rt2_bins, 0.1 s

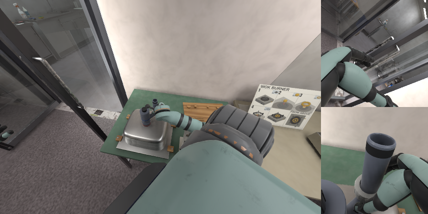R 388 -366 226, 53 13 -84, 24 -97 0, 61, tips 13 2 105, 18 76 105, 4 76 105. L 479 149 502, 43 -90 10, -88 -39 27, 81, tips 13 10 103, 18 -89 104, 3 -89 105. Base. Head -46 49. Camera 51 -57 784, 45 -47 -76, -72 -70 1

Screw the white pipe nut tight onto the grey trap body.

0 128 128 128 126 128 158 60 128 128 128 128 128 128 128 128 128 128 128 128 128 128 128 0 128 128 128 128 128 128 128 128 128 128 128 128 128 128
